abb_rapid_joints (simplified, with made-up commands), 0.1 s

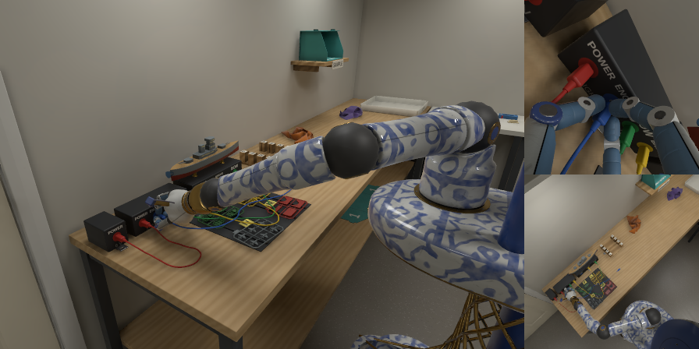R joints -67 86 -57 74 22 0 113, 722 321 44, 87 -3 -50, 22 -87 43, 11, tips 0 -17 145, 5 3 144, -15 9 146. Torso joints 576. Base. Camera 49 826 514, 51 -76 -41, -83 -55 0
MoveAbsJ [-67.4,85.8,-57.4,73.9,22.4,0.3,113.2], v10, fine, tool0;
g_MoveTo 10.7;
Set_thumb [0.0,-16.5,145.5];
Set_index [5.4,2.5,144.2];
Set_middle [-15.1,8.9,145.7];
Set_torso [576.3];
Set_base [0.0,0.0,0.0];

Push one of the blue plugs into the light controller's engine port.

MoveAbsJ [-69.0,85.8,-57.4,76.4,22.5,-1.2,113.2], v100, fine, tool0;
g_MoveTo 13.9;
Set_thumb [0.0,-18.0,145.5];
Set_index [7.4,3.5,144.2];
Set_middle [-16.9,9.4,145.8];
Set_base [-0.2,-0.1,0.0];
